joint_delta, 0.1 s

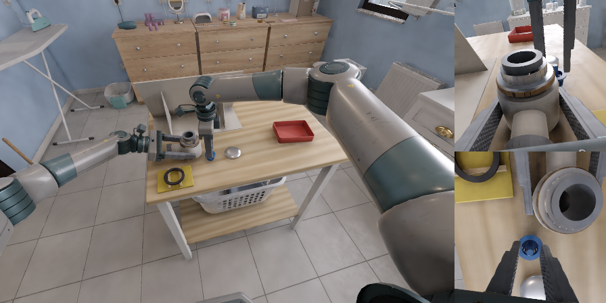R joints 90 16 -102 80 -88 78 -16, 669 -43 48, 0 0 -100, 98 -18 0, 32. L joints 64 31 -84 66 -30 48 -93, 717 30 29, 6 -94 -34, -100 -7 0, 83. Torso joints 669. Camera 136 -14 595, 68 -13 -72, -18 -98 0

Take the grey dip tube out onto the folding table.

R533489519485529534517500 L498499501498500501497490
